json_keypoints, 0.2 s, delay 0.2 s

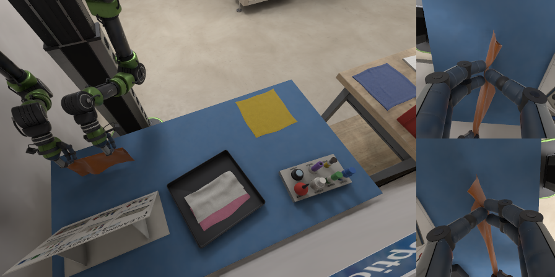R 426 -109 980, 1 -1 -100, -100 6 -1, 0, tips 0 -6 144, 12 6 146, -12 7 145. L 425 57 980, 0 0 -100, 100 8 0, 0, tips 0 8 143, 12 -8 145, -12 -7 145. Base. Camera 899 362 1738, -46 12 -88, 30 95 -3
{"right": {"points": [424.8, -107.9, 1100.3, 435.5, -109.3, 980.4, 415.6, -108.0, 980.2], "thumb": [0.0, -6.3, 143.6], "index": [11.5, 6.2, 145.6], "middle": [-11.5, 7.2, 145.2]}, "left": {"points": [425.1, 57.4, 1100.4, 434.6, 57.8, 980.3, 414.6, 56.2, 980.4], "thumb": [0.0, 7.6, 142.8], "index": [11.5, -7.7, 144.8], "middle": [-11.5, -7.3, 144.7]}, "base": [0.0, 0.0, 0.000]}

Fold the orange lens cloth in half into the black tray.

{"right": {"points": [423.5, -91.9, 1130.2, 433.7, -92.0, 1010.2, 413.4, -90.6, 1010.2], "thumb": [0.0, -1.5, 141.6], "index": [11.5, 2.4, 144.4], "middle": [-11.5, 3.5, 144.1]}, "left": {"points": [424.5, 74.4, 1130.2, 433.9, 75.0, 1010.2, 413.9, 73.4, 1010.3], "thumb": [0.0, 5.8, 142.1], "index": [11.5, -5.3, 143.8], "middle": [-11.5, -4.7, 143.8]}}
